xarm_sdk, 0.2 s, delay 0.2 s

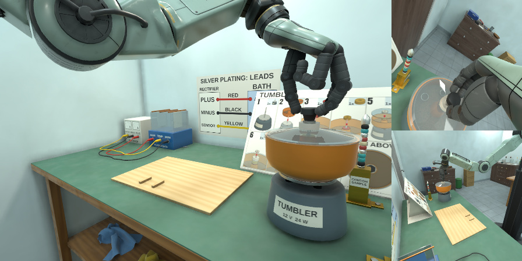R 752 -147 238, 0 0 -100, 12 -99 0, 27, tips 19 32 149, 31 78 150, 8 78 150, -13 52 68. Camera 334 -336 272, 59 79 -18, 79 -61 -4
arm.set_servo_cartesian([751.7, -146.6, 238.2, -179.9, 0.2, 6.7])
arm.set_gripper_position(200)
arm.move_thumb(19.0, 32.0, 148.6)
arm.move_index(31.1, 78.1, 150.1)
arm.move_middle(8.4, 78.4, 149.7)
arm.move_ring(-13.4, 52.2, 67.7)

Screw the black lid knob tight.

arm.set_servo_cartesian([751.2, -146.6, 237.8, -180.0, -0.1, 41.4])
arm.set_gripper_position(260)
arm.move_thumb(18.9, 28.8, 148.6)
arm.move_index(31.1, 83.2, 150.1)
arm.move_middle(8.4, 83.6, 149.7)
arm.move_ring(-13.3, 50.1, 76.5)
